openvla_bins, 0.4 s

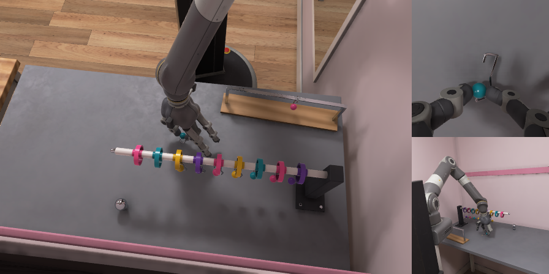R -76 -11 1011, 1 53 85, 90 38 -24, 15, tips 0 -22 175, 30 107 170, 0 17 178, -30 106 171. Base. Camera 1784, 0 -38 -92

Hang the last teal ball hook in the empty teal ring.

89 132 124 122 105 72 0 128 128 128 128 124 130 128 128 128 128 124 130 128 128 128
